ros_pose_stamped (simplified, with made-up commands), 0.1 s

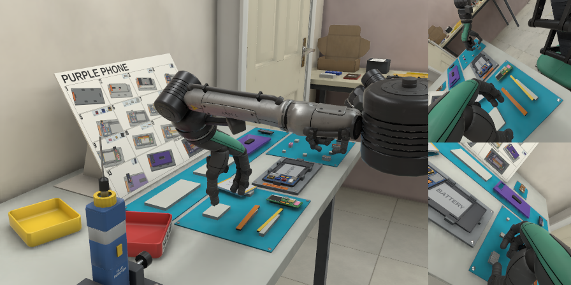R 487 -161 870, 0 0 -100, 100 1 0, 15, tips 17 26 107, 17 68 108, 6 43 74, -10 40 66, -21 39 60. L 550 298 925, 0 0 -100, 21 98 0, 49, tips 15 -15 124, 23 -79 125, 6 -79 125, -10 -40 66, -22 -39 60. Base. Camera 216 945 1263, 46 -83 -31, -87 -49 1
right_pose: {position: {x: 0.4866, y: -0.1609, z: 0.8703}, orientation: {x: -0.702, y: -0.712, z: 0.002, w: 0.000}}
right_gripper: {position: 0.0147}
right_thumb: {thumb_x: 0.0172, thumb_y: 0.0258, thumb_z: 0.1066}
right_index: {index_x: 0.0174, index_y: 0.0678, index_z: 0.1075}
right_middle: {middle_x: 0.0063, middle_y: 0.0432, middle_z: 0.0741}
right_ring: {ring_x: -0.0098, ring_y: 0.0401, ring_z: 0.0659}
right_little: {little_x: -0.0209, little_y: 0.0389, little_z: 0.0598}
left_pose: {position: {x: 0.5501, y: 0.2977, z: 0.9248}, orientation: {x: 0.107, y: 0.994, z: 0.000, w: 0.002}}
left_gripper: {position: 0.0490}
left_thumb: {thumb_x: 0.0151, thumb_y: -0.0146, thumb_z: 0.1239}
left_index: {index_x: 0.0235, index_y: -0.0787, index_z: 0.1253}
left_middle: {middle_x: 0.0060, middle_y: -0.0785, middle_z: 0.1249}
left_ring: {ring_x: -0.0098, ring_y: -0.0402, ring_z: 0.0661}
left_little: {little_x: -0.0217, little_y: -0.0392, little_z: 0.0600}
base: {forward: 0.0000, left: 0.0000, turn_left: 0.000}

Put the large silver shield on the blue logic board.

right_pose: {position: {x: 0.4868, y: -0.1609, z: 0.8669}, orientation: {x: -0.702, y: -0.712, z: 0.002, w: 0.001}}
right_gripper: {position: 0.0149}
right_thumb: {thumb_x: 0.0173, thumb_y: 0.0256, thumb_z: 0.1067}
right_middle: {middle_x: 0.0063, middle_y: 0.0431, middle_z: 0.0735}
right_ring: {ring_x: -0.0099, ring_y: 0.0400, ring_z: 0.0658}
right_little: {little_x: -0.0206, little_y: 0.0389, little_z: 0.0598}
left_pose: {position: {x: 0.5501, y: 0.2977, z: 0.9247}, orientation: {x: 0.107, y: 0.994, z: 0.000, w: 0.002}}
left_gripper: {position: 0.0494}
left_thumb: {thumb_x: 0.0153, thumb_y: -0.0144, thumb_z: 0.1239}
left_index: {index_x: 0.0235, index_y: -0.0793, index_z: 0.1253}
left_middle: {middle_x: 0.0059, middle_y: -0.0786, middle_z: 0.1248}
left_ring: {ring_x: -0.0098, ring_y: -0.0402, ring_z: 0.0657}
left_little: {little_x: -0.0210, little_y: -0.0391, little_z: 0.0599}
base: {forward: -0.0001, left: 0.0000, turn_left: 0.000}
